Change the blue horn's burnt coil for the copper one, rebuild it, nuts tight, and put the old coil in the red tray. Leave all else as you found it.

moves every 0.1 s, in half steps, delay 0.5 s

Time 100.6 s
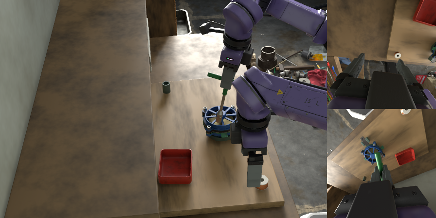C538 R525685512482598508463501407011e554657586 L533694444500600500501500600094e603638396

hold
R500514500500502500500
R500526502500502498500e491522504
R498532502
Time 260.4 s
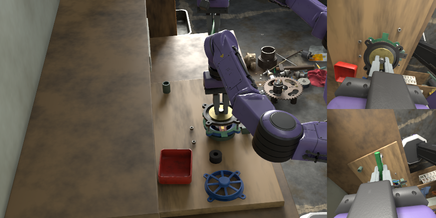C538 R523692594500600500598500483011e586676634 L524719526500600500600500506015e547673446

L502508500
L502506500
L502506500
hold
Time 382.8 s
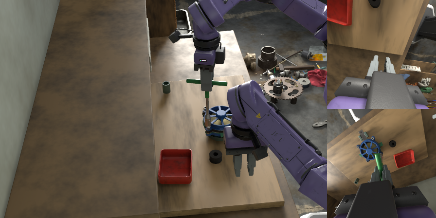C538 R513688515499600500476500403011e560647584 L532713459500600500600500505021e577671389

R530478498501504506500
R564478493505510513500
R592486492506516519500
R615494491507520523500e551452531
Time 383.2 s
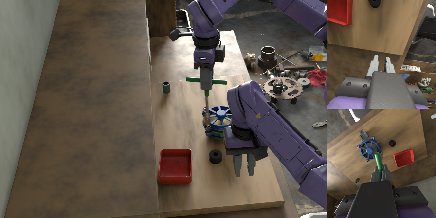C538 R513687515499600500476500403011e560646584 L532713459500600500600500505021e577671389

R618496491507520523500e554452524
R602500492506518519500
R578502495505514515500
R546504497
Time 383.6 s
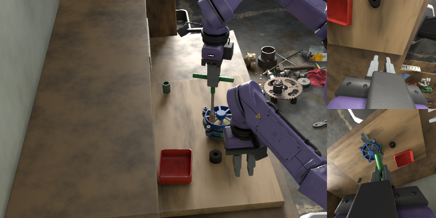C538 R519685515494600502472500404011e563643585 L532713459500600500600500505021e577671389

R520502500503504504500
hold
hold
R500498500
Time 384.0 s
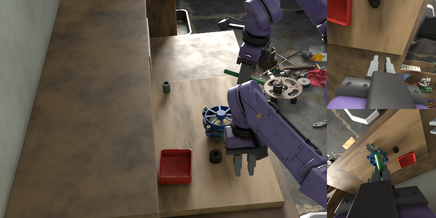C538 R539684513481598507462499408011e572635590 L532713459500600500600500505021e577671389

hold
hold
R502498500
R502496498
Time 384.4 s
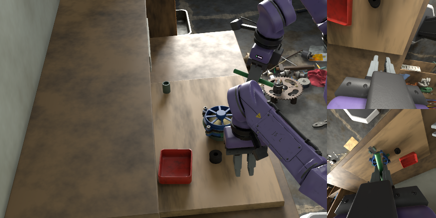C538 R543685513479597509459499409011e575632589 L532713459500600500600500505021e577671389

hold
hold
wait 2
R500514502
R500526502
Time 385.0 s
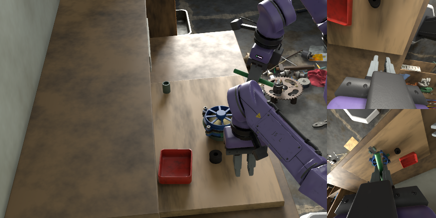C538 R543685513479597509459499409011e575632589 L532713459500600500600500505021e577671389

R500534502
R498526500
R498516500
R495506503
R491502506
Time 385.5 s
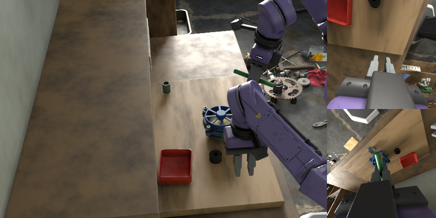C538 R543686513479597509459499409011e575632589 L532713459500600500600500505021e577671389

R484502509
R478500511497500495500
R474500511493500487500
R472498512490500482500
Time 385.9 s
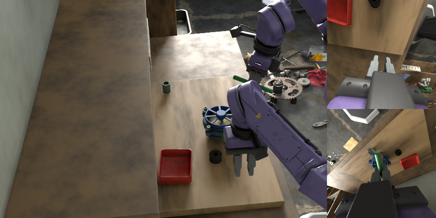C538 R543690513479597509459499409011e574633590 L532713459500600500600500505021e577671389

R470496514490500480500e479530516
R474496511490500480500
R480498510490500482500
R487500507493500487500
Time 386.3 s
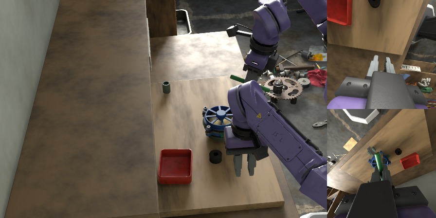C538 R540690514481598507459499409011e573634591 L532713459500600500600500505021e577671389

R495500503
hold
hold
R500500500
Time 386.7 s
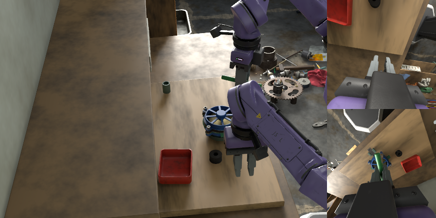C538 R536690516494600502459499409011e569639593 L532713459500600500600500505021e577671389

R500500500500500498500
hold
hold
R502506500502500500500
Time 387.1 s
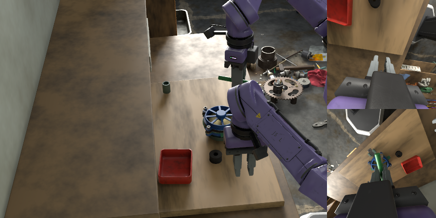C538 R534690517500600499459499409011e568641594 L532713459500600500600500505021e577671389

R502510500502508502500
R500510500502544502500
R500504502502586500500
R500500502502618500500e537454480
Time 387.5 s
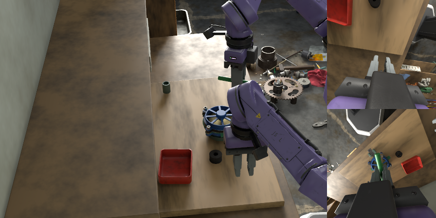C538 R534690517500600499459499409011e568641594 L532713459500600500600500505021e577671389

R500498502502628500500
R500498502504630499500
R500498502502630500500e546454466
R500498500504630499500
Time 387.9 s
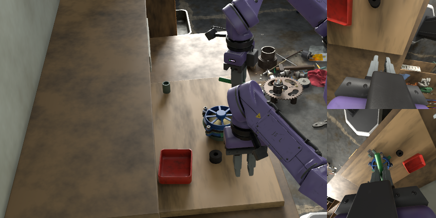C538 R534692517500600499447500415011e568640594 L532713459500600500600500505021e577671389

R500498500502628500500
R500498502502628500500
R500498502502628500500e542468463
R500498502502630500500e529478472
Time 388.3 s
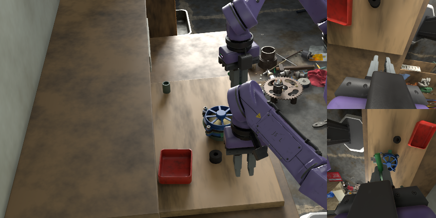C538 R534692517501600499403500476011e575632590 L532713459500600500600500505021e577671389

R500498500502630500500e513490485
R500498502502630500500e507496493
R500498502502630500500e504498497
R500498502502630500500e502500500
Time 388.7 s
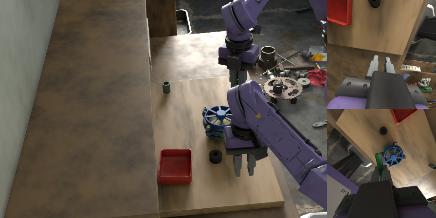C538 R534692517501600499414501551011e584625583 L532713459500600500600500505021e577671389

R500498502502630500500e502500500
R500498500502630500500e502500500
R500498502502630500500e502498500
R500498500502630500500e507496495
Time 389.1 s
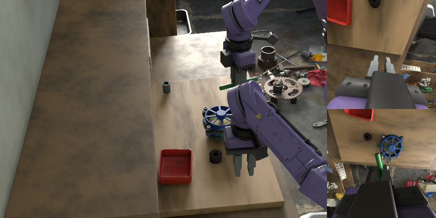C538 R534692517501600499476501597011e588622580 L532713459500600500600500505021e577671389

R500498502502622500500
R500498500502586502500e522488479
hold
R500498500502512502500
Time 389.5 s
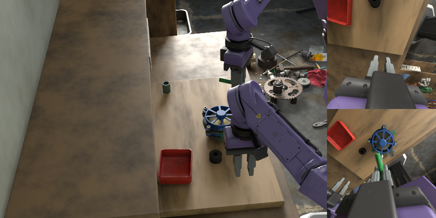C538 R534692517501600499552500585011e588622580 L532713459500600500600500505021e577671389

hold
R498498502500500500500
R500500502500500502513
hold
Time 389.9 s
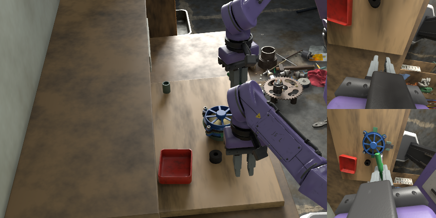C538 R534692517501600499593500536011e590621577 L532713459500600500600500505021e577671389

hold
hold
R500494500
R500470500
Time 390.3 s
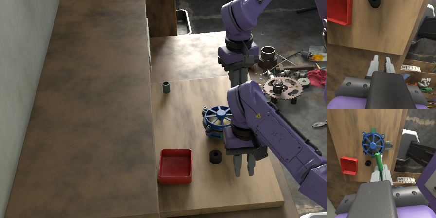C538 R534692517501600499594499534011e590621577 L532713459500600500600500505021e577671389

R500448500500492500500
R502452500500452500500
R502474500500408500500e466520535
R500494500500376500500e446532547
R498500500500364500500
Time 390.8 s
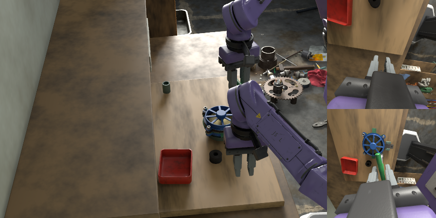C538 R534692517500600500594500534024e591620577 L532713459500600500600500505021e577671389

R498500502500362500500e443540542
R502500500500362500500
R502500500500362500500e443548534
R500500500500362500500
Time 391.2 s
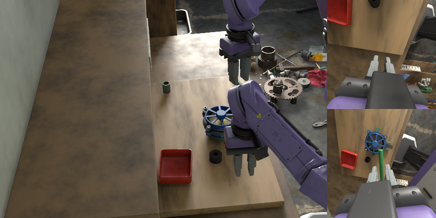C538 R535684517500600500584500555024e590621579 L532713459500600500600500505021e577671389

R498500502500362500500e448552525
R498500500500364500500
R500500500500364500500e452554516
R502500500500362500500
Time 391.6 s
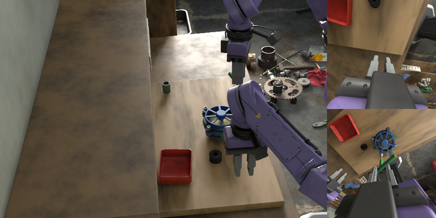C538 R534684517500600500516500599024e580628587 L532713459500600500600500505021e577671389

R500500500500362500500e453558509
R500502500500362500500
R500500500500362500500e457558500
R500500500500362500500
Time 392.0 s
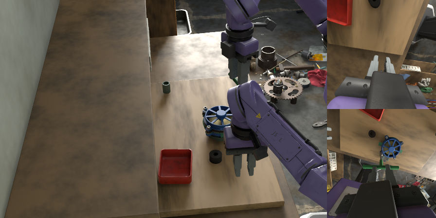C538 R534684517500600500437500578024e571636592 L532713459500600500600500505021e577671389

R502500500500362500500e464558495
R500500500500364500500
R500502500500364500500
R500500500500362500500e480536494
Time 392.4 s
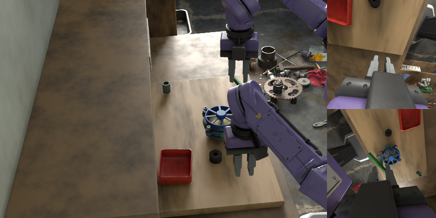C538 R534684517500600500400500506024e563646594 L532713459500600500600500505021e577671389

R502500500500362500500e489522496
R502500500500362500500e498506500
R500500500500362500500e498506500
R500500500498362500500e500502502
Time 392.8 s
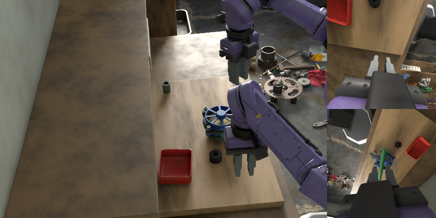C538 R534684517500600500429500429024e557656593 L532713459500600500600500505021e577671389

R500500500498362500500e498504500
R500500500498362500500e503498504
R500500500500362500500e500500500
R500500500500362500500e498504498
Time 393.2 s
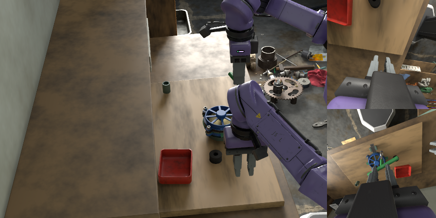C538 R534684517500600500505500400024e554661592 L532713459500600500600500505021e577671389

R500500500500362500500
R500504500498370500500
R500530500500408500500
R500552500
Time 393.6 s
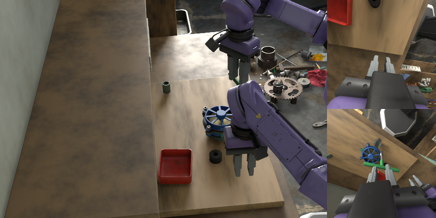C538 R534684517500600500577500437024e554661592 L532713459500600500600500505021e577671389

R502550500500486500500
hold
hold
R500500502500502500500
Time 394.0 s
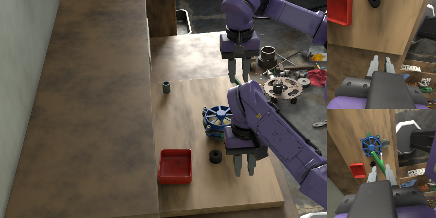C538 R534684517500600500599500514024e553664591 L532713459500600500600500505021e577671389

hold
R498500500500502500476
hold
hold
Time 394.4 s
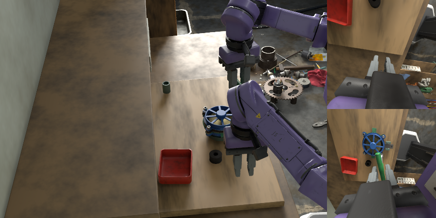C538 R534691517500600500594500535024e551672591 L532713459500600500600500505021e577671389

hold
R500498500500506500500
R500498500500546500500
R500500500500590500500
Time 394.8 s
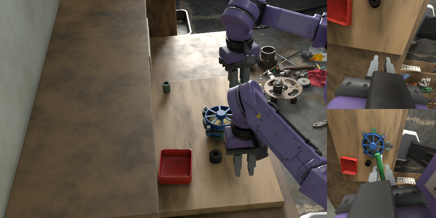C538 R534692517500600499594500534021e551672592 L532713459500600500600500505021e577671389

R500500500500626502500
R500500500502636502500
R500500500502638500500e529438513
R498500500502638500500
R500500502500638500500e530442506
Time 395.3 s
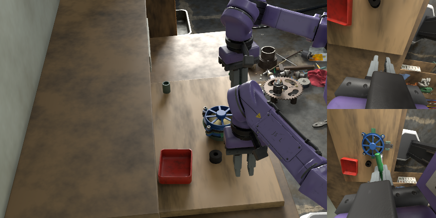C538 R534692517501600500596500528011e551671592 L532713459500600500600500505021e577671389

R500500502502638502500
R500500502502638502500e535442499
R498500500502638500500
R498500500502638500500
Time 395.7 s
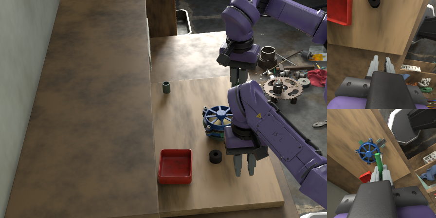C538 R534692517500600500588500452011e555661594 L532713459500600500600500505021e577671389

R498500502502638500500e540442486
R498500502502636502500
R500500502502636502500e541448482
R498500502502638502500
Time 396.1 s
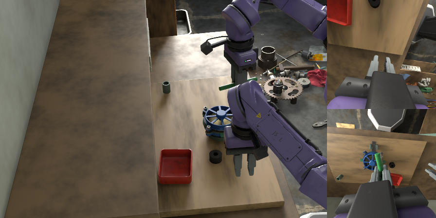C538 R535692517500600499523499403011e561650595 L532713459500600500600500505021e577671389

R498500502504638499500
R498500502504638499500e548448466
R500500502504638499500
R500500502504638499500
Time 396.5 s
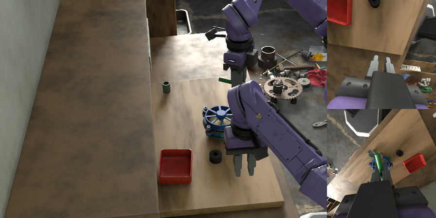C538 R534692517500600499443500418011e568641594 L532713459500600500600500505021e577671389

R500500502504638499500e554456453
R500500502504636499500e548464454
R500500502504636499500e534476467
R500500502502638500500e520486480
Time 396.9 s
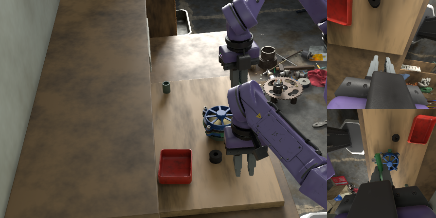C538 R534692517501600499401501488011e576631590 L532713459500600500600500505021e577671389

R500500502502638500500e508494490
R500500502502638500500e505498495
R500500502502638500500e498502500
R500500502502638500500e496502503
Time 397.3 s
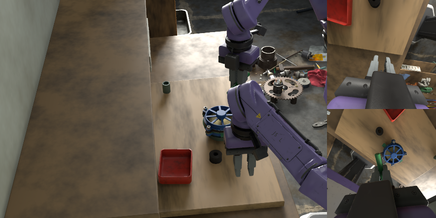C538 R534692517501600499425501566011e585624582 L532713459500600500600500505021e577671389

R500500502502638500500e498500502
R500500502500638500500e512492487
R500500500500630500500
R500500500502592500500
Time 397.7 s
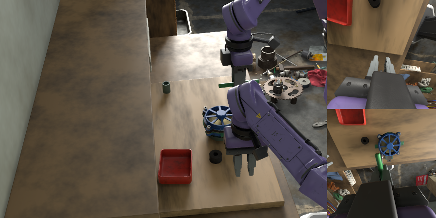C538 R534692517500600499488501599011e588622580 L532713459500600500600500505021e577671389

hold
hold
R500500502500502500500
hold
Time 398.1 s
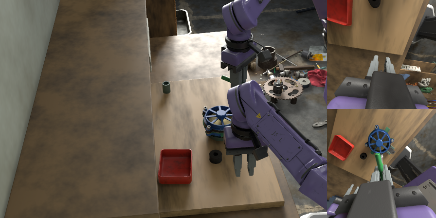C538 R534692517500600499573500569011e588622580 L532713459500600500600500505021e577671389

R500500500500500502513
hold
hold
R500498500
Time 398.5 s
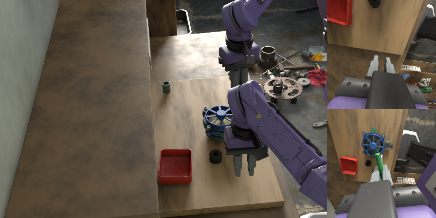C538 R534692517500600500594500534011e592620575 L532713459500600500600500505021e577671389

R500494500e495502505
R500470500
R500448498500492500500
R500450498500454500500e484508522
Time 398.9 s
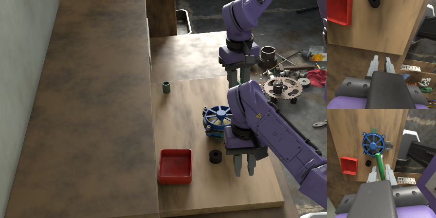C538 R534692517500600500594500534024e592620575 L532713459500600500600500505021e577671389

R502472498500408500500e450530547
R500494500500376498500e430542559
R496500503500364500500
R498500500500364500500e441544542
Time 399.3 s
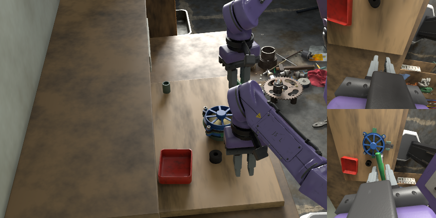C538 R534691517500600500594500534024e592620576 L532713459500600500600500505021e577671389

R502500500500362500500
R502500500500362500500
R500500500500362500500
R500500500500362500500
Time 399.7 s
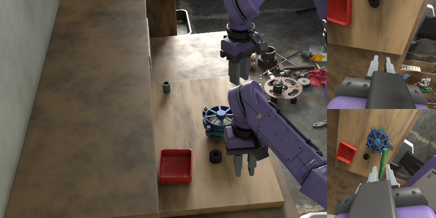C538 R535684516500600500571500571024e586623582 L532713459500600500600500505021e577671389

R500500500500362500500e453550518
R500500500500362500500
R500502500500362500500e451558512
R500502500500364500500
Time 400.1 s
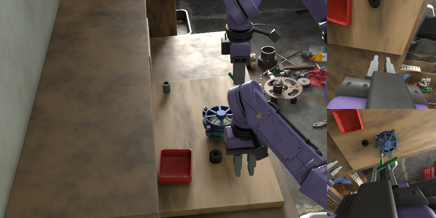C538 R534684516500600500495500600024e576631589 L532713459500600500600500505021e577671389

R500502500500364500500e458558504
R500500500500362500500
R500500500500362500500e461560498
R500500500500362500500
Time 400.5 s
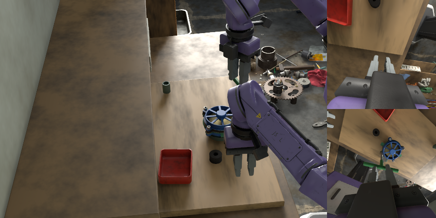C538 R534684516500600500422500563024e569639592 L532713459500600500600500505021e577671389

R500500500500362500500e465558491
R500500500500362500500
R502500500500362500500e482534493
R500500500500364500500e494512499
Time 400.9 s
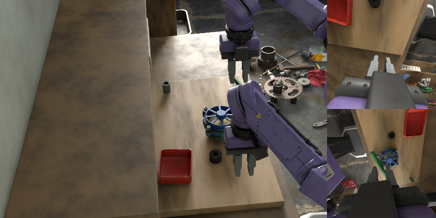C538 R534684516500600500401500485024e561649593 L532713459500600500600500505021e577671389

R502500500500364502500e500500502
R502500500500362500500e500502502
R500500500498362500500e500504502
R500500500500362500500e500502502
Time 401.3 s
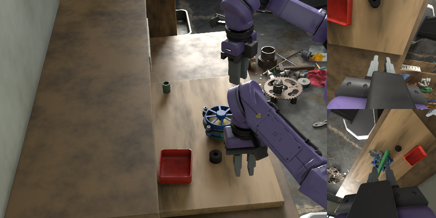C538 R534684516500600500446500416024e555659592 L532713459500600500600500505021e577671389

R500500500498362500500e500500502
R500500500500362500500e498502500
R500500500500362500500e500500502
R500500500500362500500
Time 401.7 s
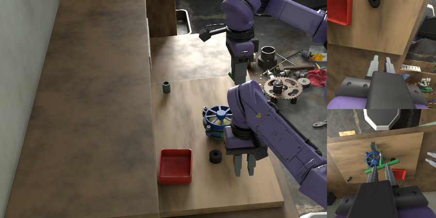C538 R534684516499600500525500403024e554660591 L532713459500600500600500505021e577671389

R500504500500368500500
R500528500500408500500
R500552500500452500500
R500550500
